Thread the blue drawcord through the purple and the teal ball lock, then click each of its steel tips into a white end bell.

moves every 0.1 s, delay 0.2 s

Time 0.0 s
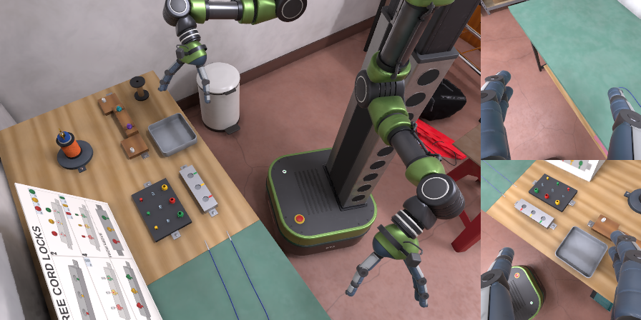C556 R457700446478577440406498533126t500425646i512574647m488574647e536663510 L577700298491570429401497510126t500575645i512426647m488426647e590670421

R501499501 L501499501
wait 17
R502500500t500501500i500499500m500499500 L500500501t500499500i500501500m500501500
R505502499501498501500t500509500i500491500m500491500 L497501506501502500500t500491500i500509500m500509500
R510504498502496502500t500512500i500488500m500488500 L491504512503504501500t500488500i500512500m500512500
R519508496503493504500t500511500i500489500m500489500 L482507523505507501500t500489500i500511500m500511500
R528512494505490506500t500510499i500490499m500490499 L473511533507510501500t500489500i500511500m500511500
R535516492506487508500t500511500i500489500m500489500 L467514541509512501500t500489500i500511500m500511500
R539518490507485508500t500511500i500489500m500489500 L463516545510514501500t500489500i500511500m500511500
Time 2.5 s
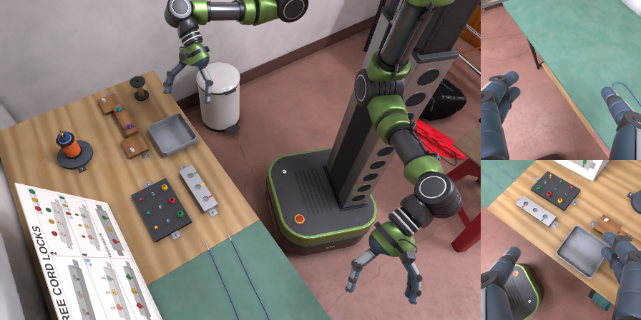C556 R462703444479578441404494526103t500439646i512560647m488560647e539664509 L572702304486573434401496517105t500561646i512440647m488440647e590669424

R540519490507484508500t500512500i500488500m500488500 L461517547511514502500t500489500i500511500m500511500
R540519490507484508500t500511497i500489496m500489496 L460517547511515502500t500489498i500511497m500511497
R541520490507484509500t500511493i500489492m500489492 L460517548512515502500t500489493i500511493m500511493
R541520489508484509500t500512486i500487485m500487485 L460517548512515502500t500488488i500512487m500512487
R541519489508484509500t500512486i500488487m500488487 L460517548512515502500t500488486i500512487m500512487
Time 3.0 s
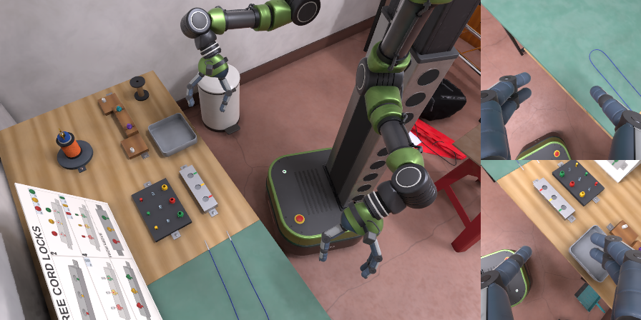C556 R477710441481581444402481506071t500455644i512543645m488543645e549667510 L556709321474581448406491533073t500546645i512456645m488456645e593668431

R541519489508484508500t500511491i500489492m500489492 L460517548511515502500t500489490i500511491m500511491
R541519490507484508500t500511496i500490497m500490497 L460517548511515502500t500489494i500510495m500510495
R541520490507484508500t500510499i500489499m500489499 L460518548511515502500t500490498i500509498m500509498
R541520490507484509500t500507499i500495499m500495499 L459518548512515502500t500488499i500511499m500511499
R541519489507484509500t500507497i500495498m500495498 L459518547512515502500t500495498i500504499m500504499
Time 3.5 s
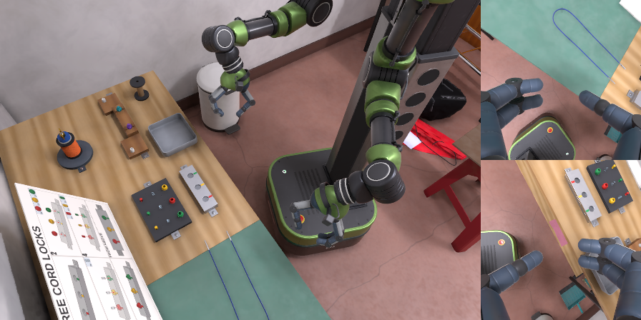C556 R494718436483585450407470481036t500472630i512526631m488526631e558669511 L539717341463587468415483550038t500528630i512473631m488473631e598667433

R541519489507484509500t500503500i500497500m500497500 L459517547512515502500t500498500i500502500m500502500
R541519489508484508500t500504498i500497499m500497499 L460518547512515502500t500496498i500503499m500503499
R541519489508484508500t500511494i500492497m500492497 L459517547511515502500t500489495i500509497m500509497
R541519490507484508500t500502500i500499500m500499500 L459517547511515502500t500499500i500501500m500501500
R539518490507485508500t500507497i500494498m500494498 L461516545511515502500t500493497i500506498m500506498
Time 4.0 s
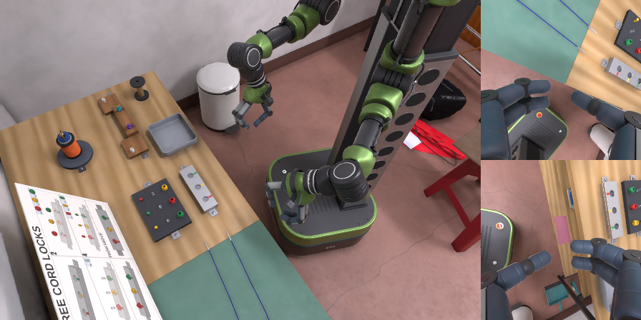C556 R513728431483588456420462454018t500483627i512518629m488518629e564670513 L519725363457590494429471564017t500517627i512482629m488482629e601668427

R536517491506486508500t500496504i500502502m500502502 L464515542510513502500t500504504i500498502m500498502
R528513494505489506500i500501502m500501502 L472512533508510502500
R520509496503492504500 L480508523506507502500
R511504498 L489504513504504501500t500502501
hold
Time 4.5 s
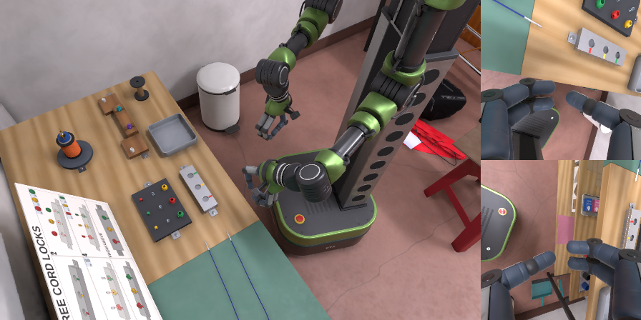C556 R526734428482590460434458437016t500483629i512516630m488516630e566670514 L505731379456589513442461571017t500517630i512483630m488483630e599669419

hold
hold
hold
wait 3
R502499501 L501498501
hold
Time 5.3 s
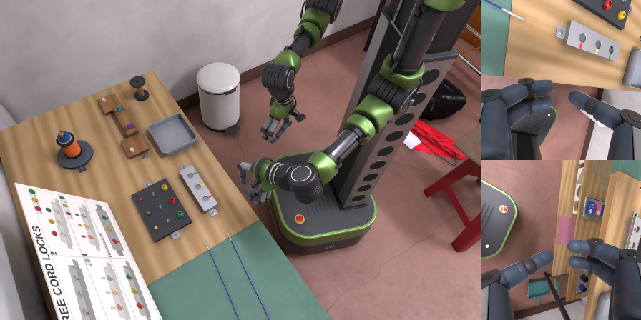C556 R527735427482590460435458436017t500482629i512517631m488517631e567670514 L504732381456588515443459571018t500518630i512483631m488483631e598669418

hold
hold
hold
B502501502
B509503508
B519505515
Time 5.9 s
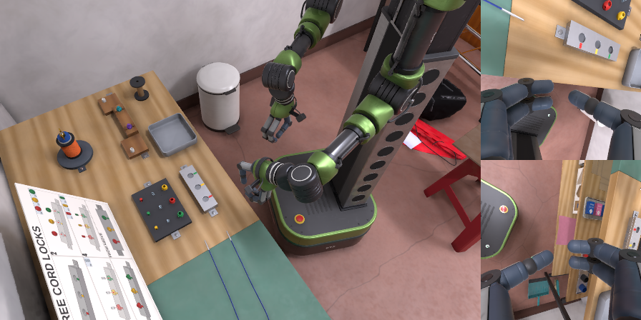C556 R527735427482590460435458436017t500482629i512517631m488517631e566670514 L504731380456588515443459571018t500518630i512483631m488483631e598669418

B529508523
B537512531
B545515537
B551516542
B554518545
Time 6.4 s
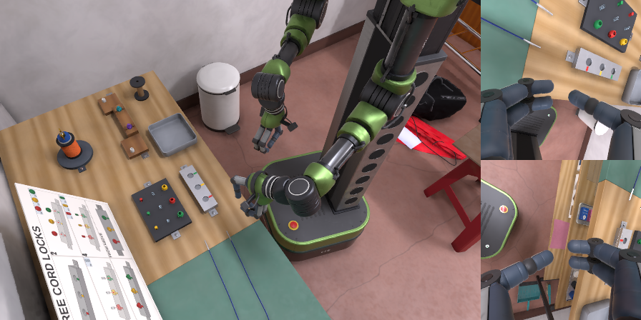C556 R515735409486590458443458429017t500482629i512517631m488517631e547670502 L496731360454588510435459564018t500518630i512483631m488483631e588669409

L501500500 B556519547
B557519548
B556519547
B553518545
B549516541
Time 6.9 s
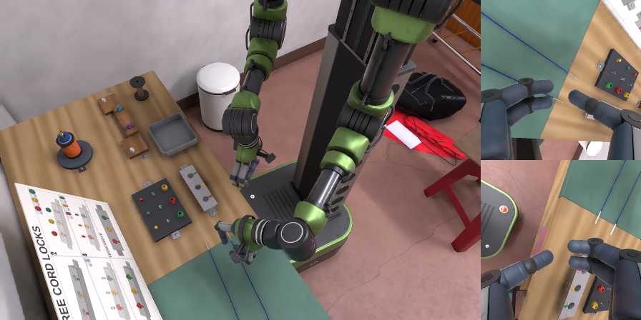C556 R500735380494590456455458421017t500482629i512517631m488517631e514670474 L491732328453588502425459553018t500518630i512483631m488483631e572669391

B543513536
B535511529
B526508522
B517505514
B507502506
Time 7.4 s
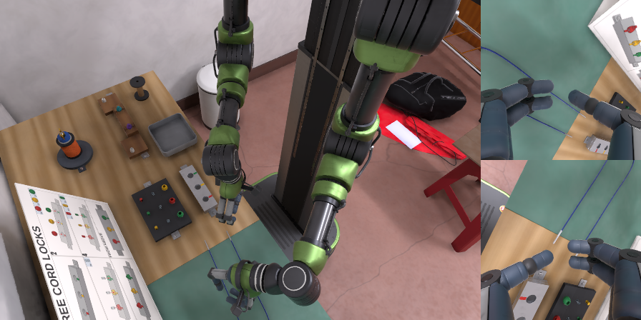C556 R493735356499590456466459416017t500482629i512517631m488517631e495670452 L490732303453588497419459543018t500518630i512483631m488483631e562669377

hold
hold
hold
hold
hold
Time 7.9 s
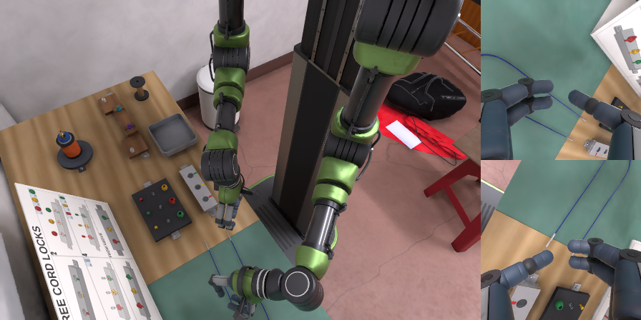C556 R493735355500590456467458415017t500482629i512517631m488517631e493670450 L490731303453588496419459542018t500518630i512483631m488483631e562669375

R500505499504500500500 L500500500
R501510498508500500500
R501517496513500500500
R500523494518500500500
R499527493521500499500
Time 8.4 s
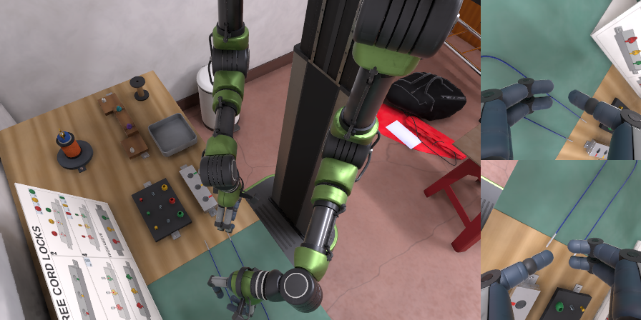C556 R493738354500593463467465413017t500482629i512517631m488517631e493669444 L490731302453588496419459542018t500518630i512483631m488483631e561669375

R499529492522500499500
R499528492522500499500
R500526493520500500500
R500521496514500500500
R500517500509500500500
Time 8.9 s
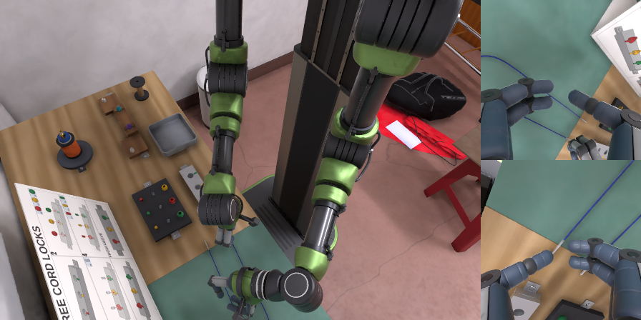C556 R492750351500600492467493406017t500482629i512517631m488517631e491663419 L490732302453588496419459542018t500518630i512483631m488483631e561669375

R500512502
R500507502
hold
R500503502
Ri500501501
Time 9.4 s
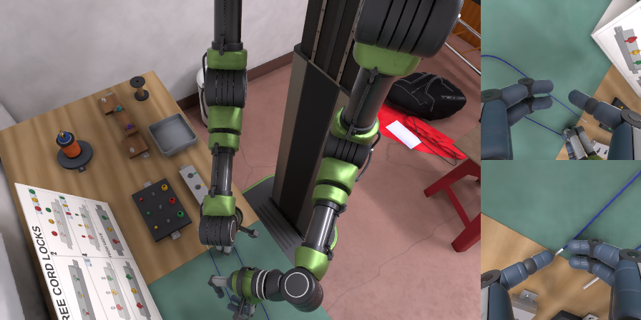C556 R492755350500600500467500406017t500482629i512516630m488517631e491658409 L490731302453588496419459542018t500518630i512483631m488483631e562669375

hold
Rt500499501
hold
hold
Rt500504501i500496501m500495500
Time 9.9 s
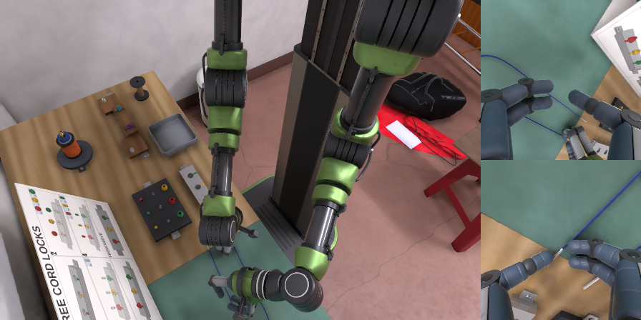C556 R492755350500600500467501406017t500482629i512516630m488517631e491658409 L490732302453588496419459542018t500518630i512483631m488483631e561669375

hold
Rt500499501i500496501m500495500
Ri500496501m500495500
Ri500496501m500495500
Ri500496501m500495500
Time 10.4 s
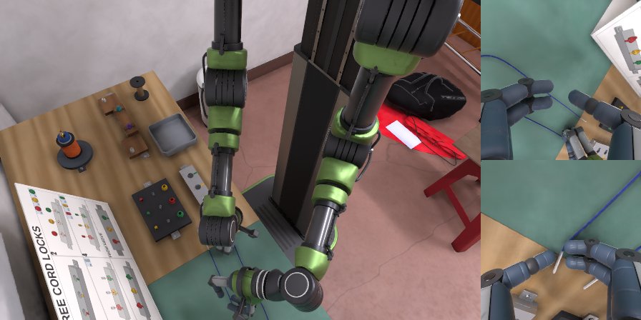C556 R492755350500600500467500406010t500484628i512511630m488510631e491658409 L490732302453588496419459542018t500518630i512483631m488483631e561669375

Ri500496501m500495500
Ri500496501m500495500
Ri500496501m500495500
Ri500496501m500495500
Ri500496501m500496500
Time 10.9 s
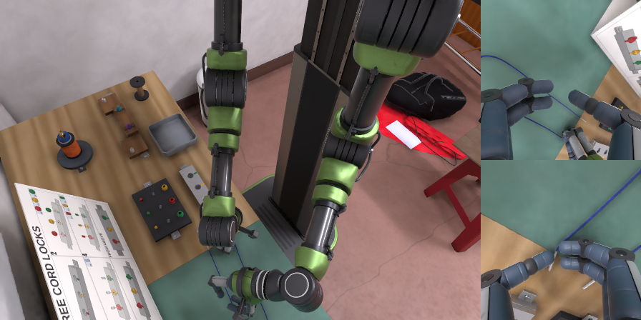C556 R492755350500600500467500406004t500484628i512505630m488504631e491658409 L490732302453588496419459542018t500518630i512483631m488483631e562669375

R501502503i500496501
Rt500502500i500499500m500498499
Rt500506498i500498499m500496497
Rt500507497i500498498m500495497
Rt500506497i500497498
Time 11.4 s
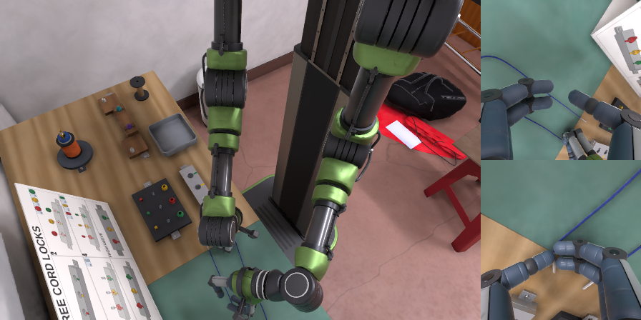C556 R492755350500600501467501406000t500485628i512500629m488499630e491658409 L490732302453588496419459542018t500518630i512483631m488483631e562669375

Rt500503499i500498500
Rt500504499
Ri500499500m500496498
Rt500505498i500498499
Rm500495497
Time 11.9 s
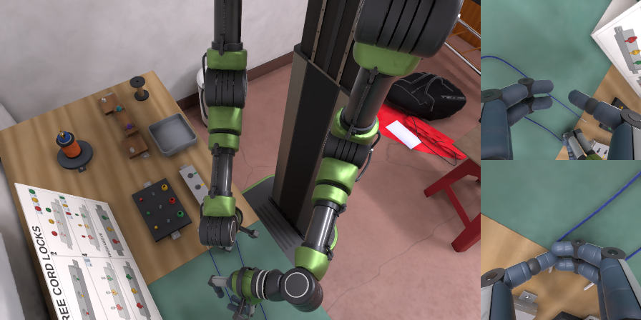C556 R492755350500600501467501406000t500488627i512498628m488499629e491658409 L490731302453588496419459542018t500518630i512483631m488483631e562669375

hold
Ri500498499
R500499501
R500496501499500500500
R499490502497500500500
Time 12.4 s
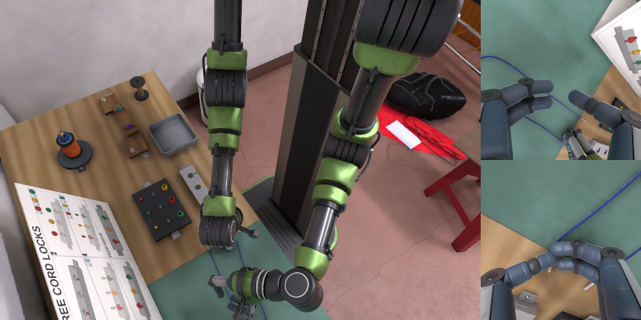C556 R492755350500600501467501406000t500488627i512498628m488499629e491658409 L490732302453588496419459542018t500518630i512483631m488483631e561669375

R498484506494501500500t500505497
R496478510491501500500
R492474516488504501500
R487471522487507501500 L500499503
R483471528487510501500 L498500508500500499500
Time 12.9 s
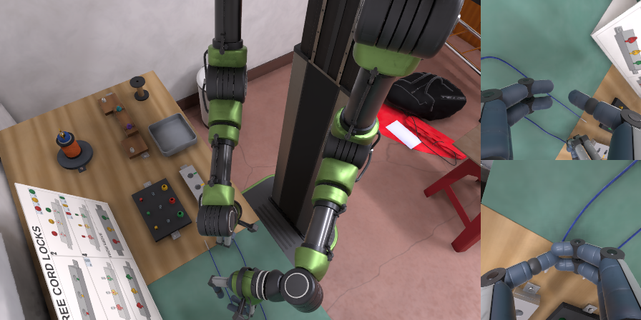C556 R490748353500599490464490407000t500489627i512498628m488498629e491664422 L490731302453588496419459542018t500518630i512483631m488483631e562669375

R480470531486512501500 L495502518499500497500
R479470532486513501500 L493504529499500495500
R478470533486513501500 L491505538498500493500
R478471533487513501500 L489505544498499493500
R479471533487513501500 L488505546498499492500
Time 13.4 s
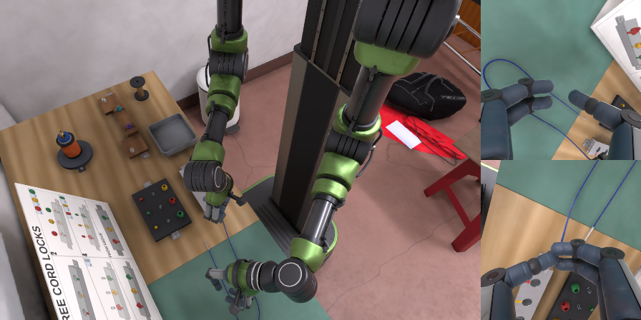C556 R482735365496596471449473418000t500489627i512498628m488498629e492670448 L487733311459591495416465542018t500518630i512483631m488483631e565669380

R479471532487513501500 L488506546498500492500
R479471532487514501500 L488506546499500493500
R481475528488512501500 L488507545499500493500
R485480523490510501500 L488508544499500494500
R491486515493507501500 L488511540499500495500
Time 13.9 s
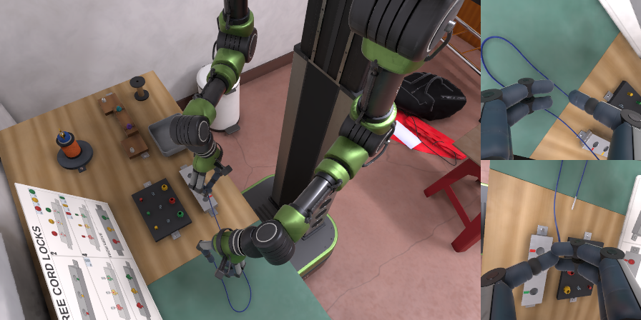C556 R473724376489589457437460434000t500489627i512498628m488498629e499669469 L483736329469595493413475542018t500518630i512483631m488483631e576667383

R495492508 L488514533499500497500
L489515525
L491513518
L494509511
L497505506
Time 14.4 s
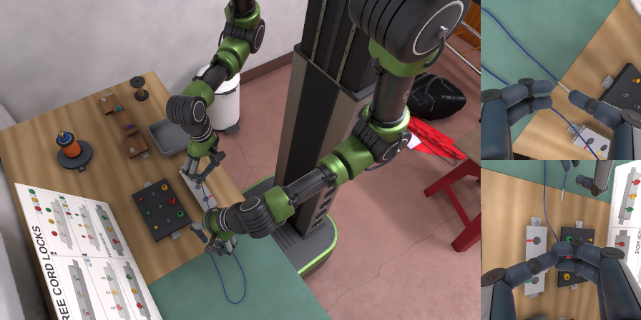C556 R470721380486587452433456440000t500489627i512498628m488498629e502668474 L477742342474596491412480542018t500518630i512483631m488483631e581666378

hold
hold
hold
hold
L500503500501500497500
L499508500502500493500
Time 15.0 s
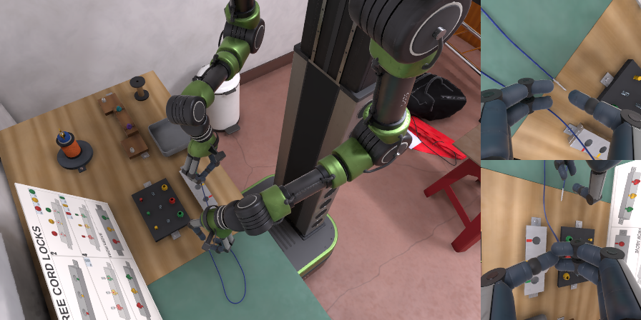C556 R470721380486587452433456440000t500489627i512498628m488498629e502668474 L477743343473596492412479542018t500518630i512483631m488483631e581666377

L497514500504500488500
L496518500505501485500
L495520500505501483500
L496520500504501484500
L497517500503500488500
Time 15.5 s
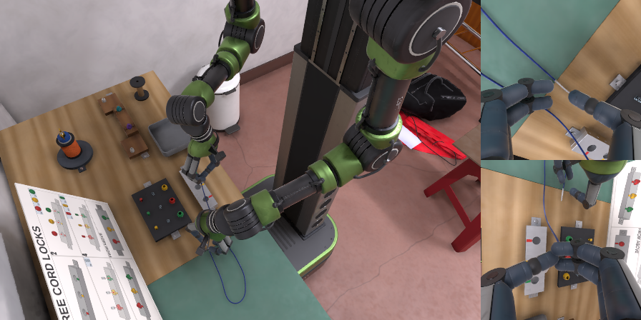C556 R470721380486587452433456440000t500489627i512498628m488498629e502668474 L476748343489599497410491542018t500518630i512483631m488483631e572669372

L499514500502500493500
L500510500
L501507501
hold
L501502500
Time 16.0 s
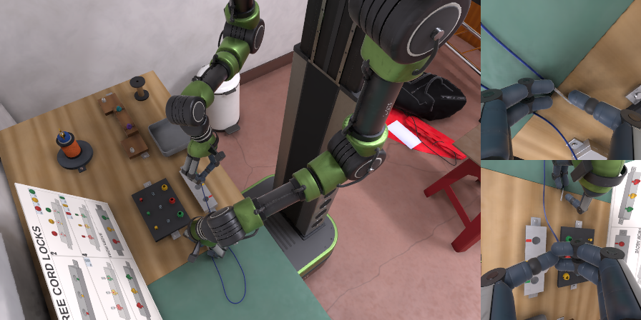C556 R470721380486587452433456440000t500489627i512498628m488498629e502668474 L475755343500600500409500542018t500518630i512483630m488483631e565670369

hold
hold
hold
hold
Lt500501500
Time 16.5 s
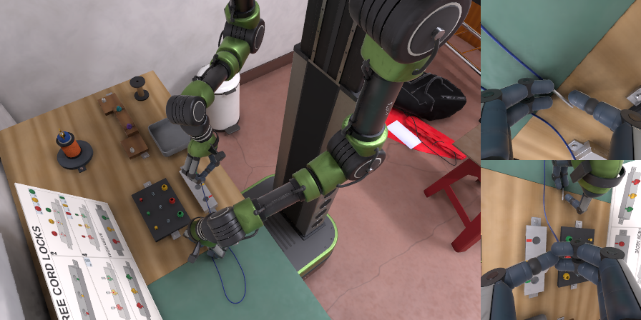C556 R470721380486587452433456440000t500489627i512498628m488498629e502668474 L475755343500600500409500542018t500518629i512483630m488483631e565670369

hold
hold
hold
Li500499501
Lt500501501
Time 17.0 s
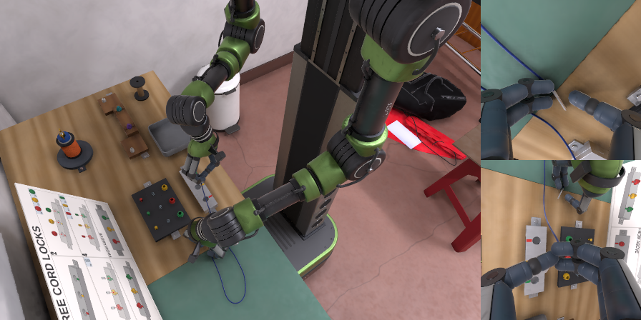C556 R470721380486587452433456440000t500489627i512498628m488498629e502668474 L475755343500600500409500542018t500518629i512483630m488483631e565670369

Li500499502
hold
hold
hold
hold
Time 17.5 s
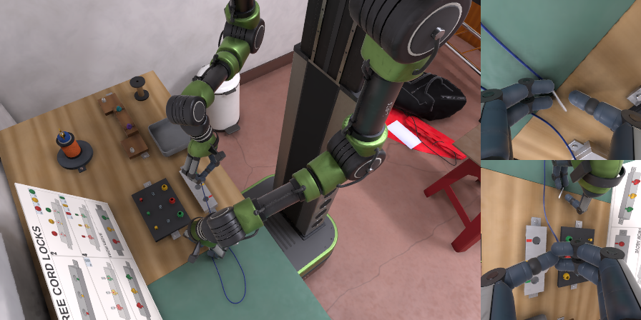C556 R470721380486587452433456440000t500489627i512498628m488498629e502668474 L475755343500600500409500542018t500518629i512484630m488483631e565670369

hold
Lt500500501
hold
Li500498502
hold
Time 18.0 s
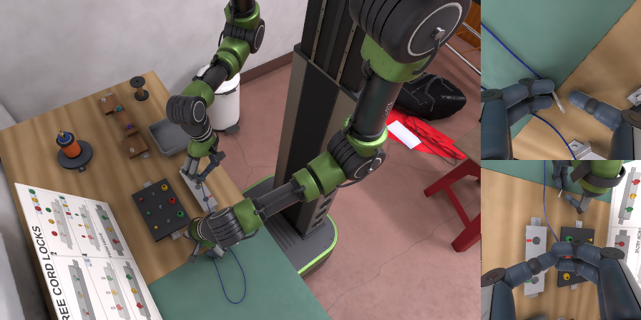C556 R470721380486587452433456440000t500489627i512498628m488498629e502668474 L475755343500600500409500542018t500518630i512483631m488483631e565670369

hold
Lt500501501i500498501
hold
hold
hold
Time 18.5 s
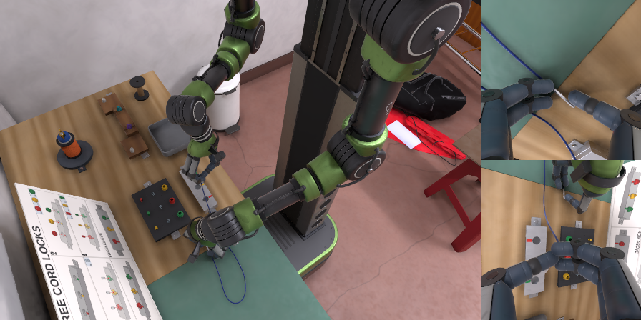C556 R470721380486587452433456440000t500489627i512498628m488498629e502668474 L475754343500600500409500542018t500518630i512483631m488483631e565670369

hold
Lt500495500i500505500m500505500
hold
Lt500495500i500505500m500505500
Lt500495500i500505500m500505500
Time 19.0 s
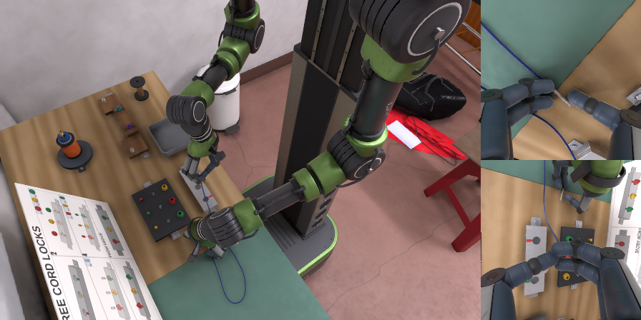C556 R470721380486587452433456440000t500489627i512498628m488498629e502668474 L475755343500600500409500542010t500514629i512487630m488487631e565670369

L501501501t500495500i500505500m500505500
Lt500495500m500505500
Lt500495500i500504500m500505500
Lt500495500i500504501m500505500
Lt500495500i500504501m500505500
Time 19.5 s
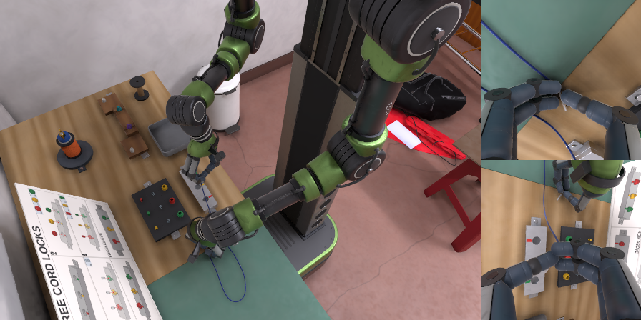C556 R470721380486587452433456440000t500489627i512498628m488498629e502668474 L475755343500600500409500542000t500507629i512492630m488493631e565670369

Lt500500501i500504501m500503500
Lt500501500i500505500m500500499
Lt500499499i500501499m500502498
Lt500495497i500502498m500504497
Lm500504498
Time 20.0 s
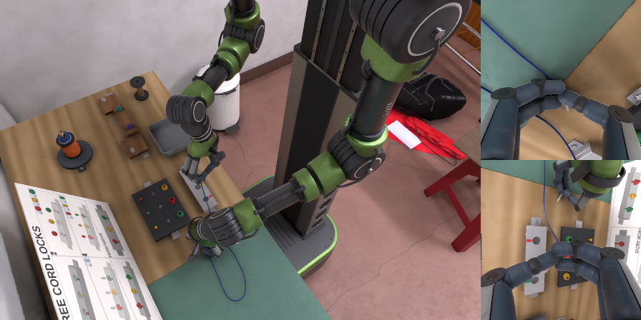C556 R470721380486587452433456440000t500489627i512498628m488498629e502668474 L475755343500600500409500542000t500506630i512497631m488495631e565670369

hold
L501499500t500495497m500505498
L501496500i500502499
L502489498499500501500t500494496i500503498m500506497
R501499501 L503480496499500504500
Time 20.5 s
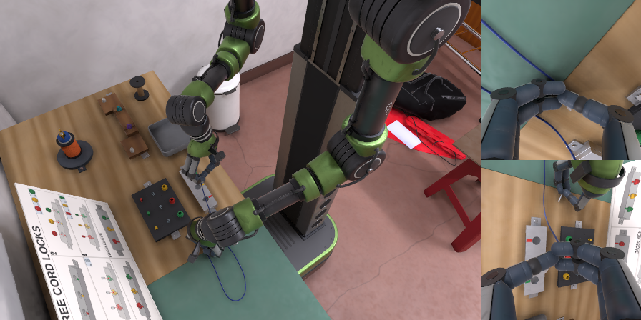C556 R470721380486587452433456440000t500489627i512498628m488498629e502668474 L475754343500600500409500542000t500505629i512496630m488495631e565670369

R500498501 L505469493498500507500
R499496502499501500500 L507461490497500509500
R497491503497503500500 L508455488496500511500t500495497i500502499m500505498
R494486504495505500500 L509452486495500512500t500494496m500505497
R492482504494507500500 L509451483495500511500t500493496i500503499m500506497
